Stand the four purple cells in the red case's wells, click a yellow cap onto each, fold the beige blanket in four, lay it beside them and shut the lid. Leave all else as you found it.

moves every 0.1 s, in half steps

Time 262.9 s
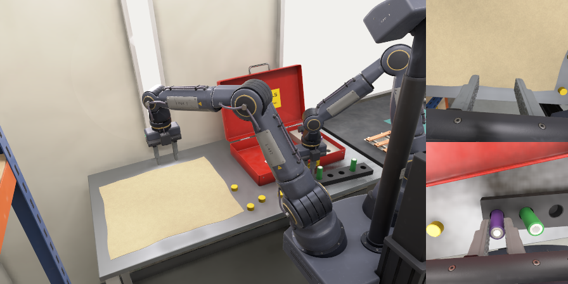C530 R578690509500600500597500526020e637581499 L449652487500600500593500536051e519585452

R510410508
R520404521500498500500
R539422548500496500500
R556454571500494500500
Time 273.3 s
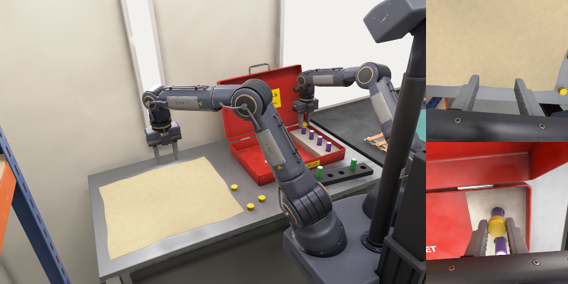C530 R594686596500600500593500537025e636606533 L449652487500600500593500536051e519585452

R503520499
R503520499
R501526496
R503528497
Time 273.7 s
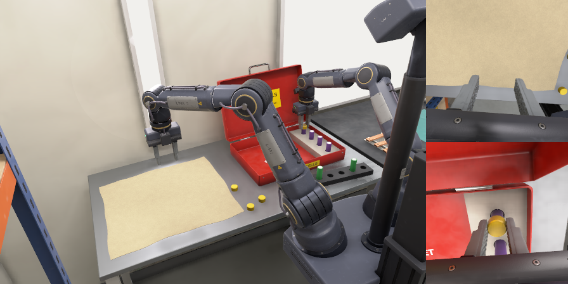C530 R594688597500600501593500537025e636606533 L449652486500600500593500536051e519585452

R501524496498500499516
R501514496
R503502497
R503500497
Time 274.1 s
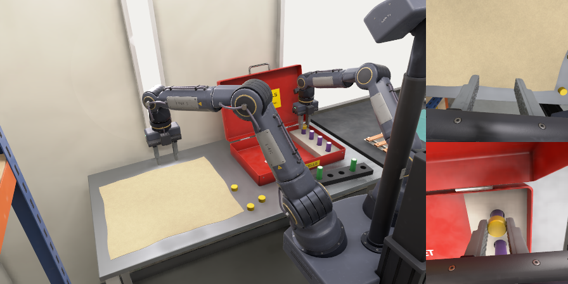C530 R594688597500600501593500537029e635607533 L449652487500600500593500536051e519585453

hold
hold
R501496498
hold
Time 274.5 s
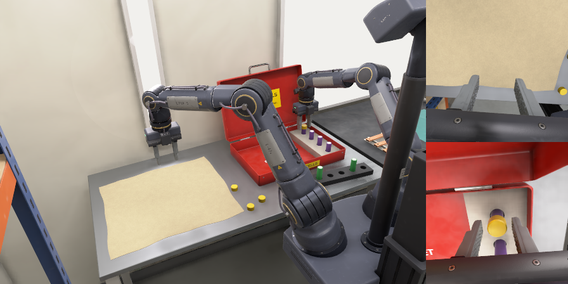C530 R594688596500600500593500537041e636607533 L449652487500600500593500536051e519585452

hold
hold
R498470493
R493442484
R476436456
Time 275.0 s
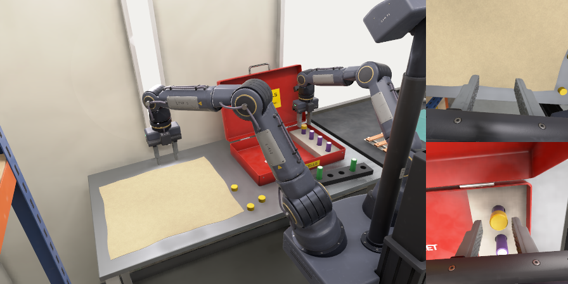C530 R594683595500600500593500537041e636604531 L449652487500600500593500536051e519585452

R459452428
R447474410
R446490403
R444500401
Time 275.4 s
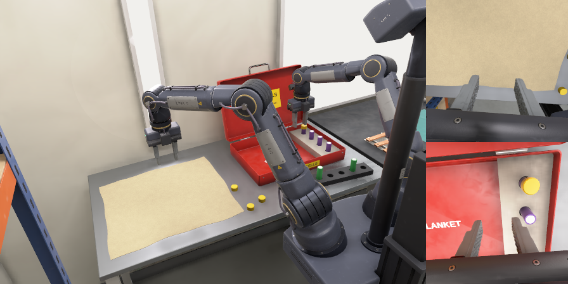C530 R584676578500600501593500537041e635596522 L449652487500600500593500536051e519585452

R443500400
R444500403
R443500400e485484473
R444500401
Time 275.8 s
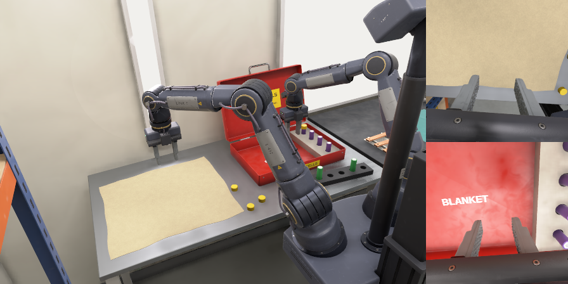C530 R571677558500600501593500536041e632591515 L449652487500600500593500536051e519585452

R446502403
R443500400
R444500403
R444500403
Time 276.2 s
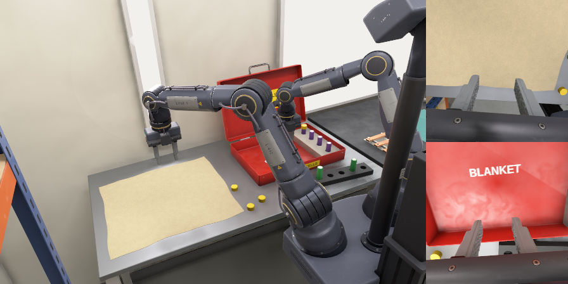C530 R559677538500600501593500536041e626588509 L449652487500600500593500536051e519585452

R443502400
R444500403
R443500400
R444500403499500502500
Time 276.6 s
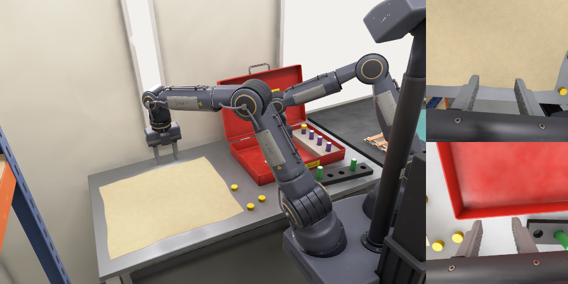C530 R547677517500600500593500536041e617588502 L449652487500600500593500536051e519585452

R444502401
R446510403
R448522409
R458536426
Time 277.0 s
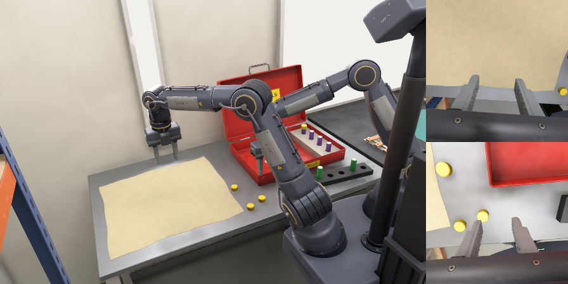C530 R535680497500600500593500536041e607590494 L449652487500600500593500536051e519585452

R470540445
R487528473
hold
R503498499
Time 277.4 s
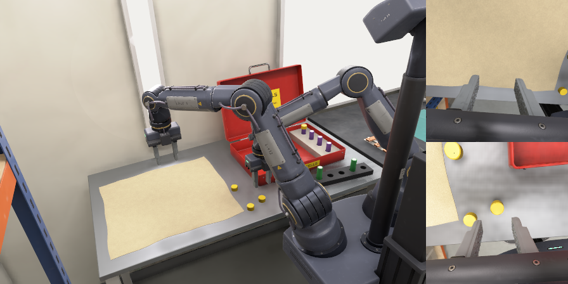C530 R531686490500600500593500536041e602593491 L449652487500600500593500536051e519585452

hold
hold
hold
R502520501
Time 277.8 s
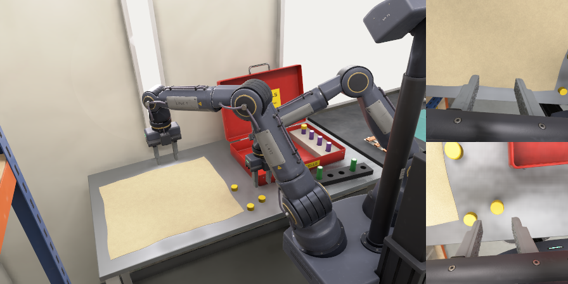C530 R530686490500600500593500537041e602593491 L449652487500600500593500536051e519585452

R501544503
R503568503
R504576501
R502564501
